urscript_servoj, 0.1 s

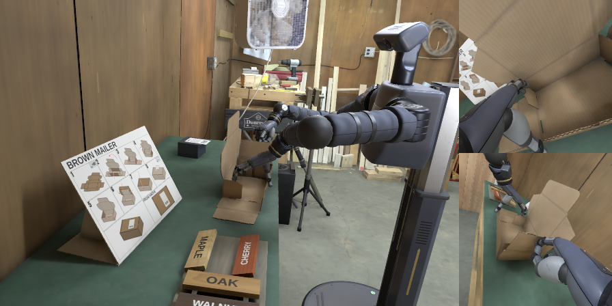R joints 32 55 -31 103 94 -58 -29, 515 -202 114, 3 32 -95, 56 78 28, 0, tips 33 78 94, 28 109 122, 5 40 64, -10 38 59, -22 37 55. L joints 88 35 -108 116 40 -77 100, 516 108 73, 2 0 -100, -99 -13 -2, 96, tips 4 8 123, 21 -129 107, 3 -124 111, -12 -131 105, -30 -124 84. Torso joints 693. Base. Camera 417 1315 579, 16 -94 -31, -98 -19 6
servoj([0.5586, 0.9528, -0.5448, 1.8063, 1.6488, -1.0130, -0.5096]) # right
rq_move(255) # right
set_thumb([0.033, 0.078, 0.094]) # right
set_index([0.028, 0.109, 0.122]) # right
set_middle([0.005, 0.040, 0.064]) # right
set_ring([-0.010, 0.038, 0.059]) # right
set_little([-0.022, 0.037, 0.055]) # right
servoj([1.5347, 0.6164, -1.8866, 2.0264, 0.7059, -1.3447, 1.7485]) # left
rq_move(0) # left
set_thumb([0.004, 0.008, 0.123]) # left
set_index([0.021, -0.129, 0.107]) # left
set_middle([0.003, -0.124, 0.111]) # left
set_ring([-0.012, -0.131, 0.105]) # left
set_little([-0.030, -0.124, 0.084]) # left
set_torso([0.693])
set_base([0.000, 0.000, 0.0000])

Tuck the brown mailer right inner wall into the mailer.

servoj([0.6344, 0.9147, -0.5940, 1.8042, 1.5914, -1.0688, -0.4857]) # right
set_index([0.029, 0.111, 0.122]) # right
servoj([1.5322, 0.6173, -1.8858, 2.0119, 0.7237, -1.3305, 1.7346]) # left
set_thumb([0.004, 0.007, 0.123]) # left
set_middle([0.004, -0.122, 0.112]) # left
set_little([-0.030, -0.125, 0.084]) # left
set_base([0.000, 0.000, 0.0002])
